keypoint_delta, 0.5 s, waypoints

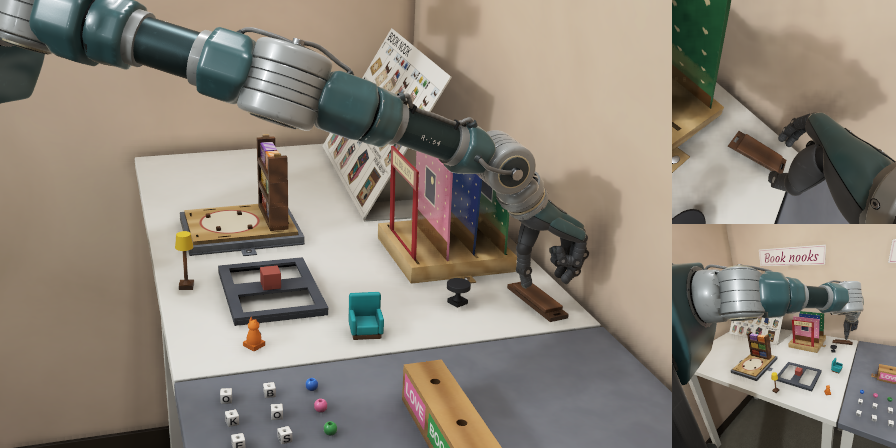R 317 605 1207, -1 100 0, 93 1 37, 47, tips 15 16 124, 24 78 125, 6 78 125, -10 40 66, -21 39 60. Base. Camera 1462, 0 40 92, 100 -1 0

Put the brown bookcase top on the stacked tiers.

R502542506497501496505500500t500500500i500500500r500500500l500500499 B500500500
